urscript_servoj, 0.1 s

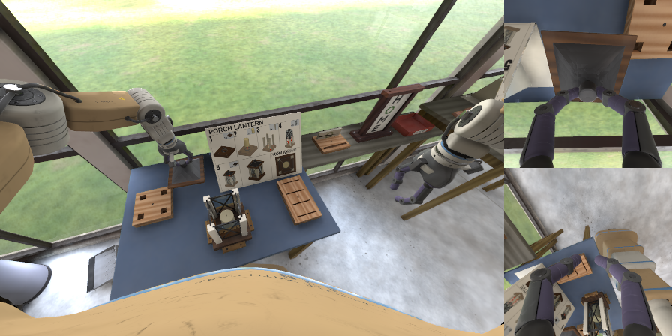R joints 126 60 -130 117 -75 11 -31, 329 -400 291, 0 0 -100, -99 12 0, 20, tips 0 -19 145, 0 18 146. L joints 89 23 -120 62 -57 4 62, 521 304 157, 17 5 -98, -32 95 0, 21, tips 0 18 146, 0 -19 146. Torso joints 628. Base. Camera 92 1 709, 60 2 -80, 3 -100 0
servoj([2.1931, 1.0392, -2.2712, 2.0376, -1.3013, 0.2000, -0.5336]) # right
rq_move(215) # right
set_thumb([0.000, -0.019, 0.145]) # right
set_index([0.000, 0.018, 0.146]) # right
servoj([1.5585, 0.3938, -2.0962, 1.0841, -0.9913, 0.0634, 1.0877]) # left
rq_move(213) # left
set_thumb([0.000, 0.018, 0.146]) # left
set_index([0.000, -0.019, 0.146]) # left
set_torso([0.628])
set_base([0.000, 0.000, 0.0000])

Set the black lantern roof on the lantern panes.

rq_move(214) # right
servoj([1.6808, 0.4579, -2.0312, 1.2716, -1.1278, 0.0479, 1.1704]) # left
rq_move(244) # left
set_thumb([0.000, -0.007, 0.133]) # left
set_index([0.000, 0.018, 0.126]) # left
set_base([0.000, 0.000, 0.0002])
